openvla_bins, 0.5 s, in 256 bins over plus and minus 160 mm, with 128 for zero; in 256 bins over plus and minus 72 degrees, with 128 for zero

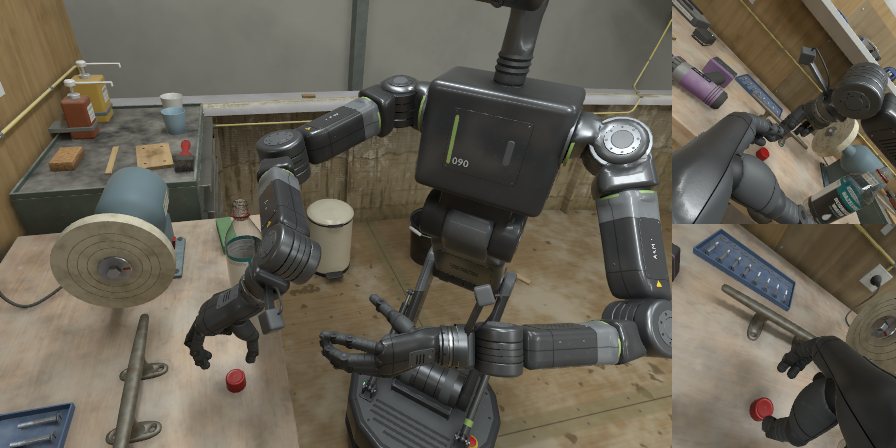R -175 215 666, -3 84 55, -100 1 -7, 55, tips 15 12 124, 24 81 126, 6 82 125, -10 40 66, -22 39 60. L 27 151 660, -73 -32 61, 68 -40 61, 96, tips 15 12 123, 21 -106 124, 4 -106 125, -13 -107 122, -28 -104 102. Camera 1535, 4 -83 -56

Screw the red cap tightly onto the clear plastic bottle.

128 132 144 130 128 129 145 128 128 128 128 128 128 128 128 128 128 128 128 128 128 128 122 135 140 132 125 134 255 128 128 128 128 128 128 128 128 128 128 128 128 128 128 128
